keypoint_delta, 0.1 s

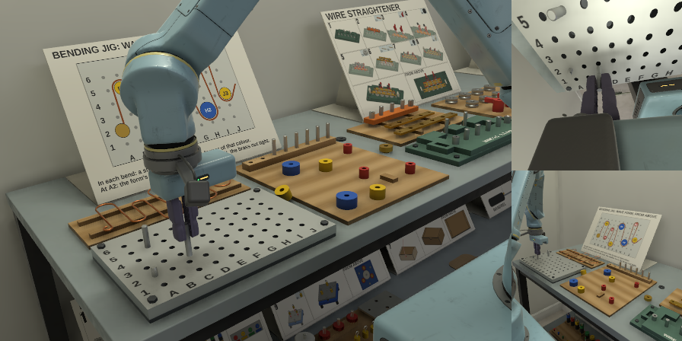R -113 299 567, 1 100 0, 80 -1 60, 7. Camera 368, -2 37 93, 100 6 0

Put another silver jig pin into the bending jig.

R499502501506500504496500496
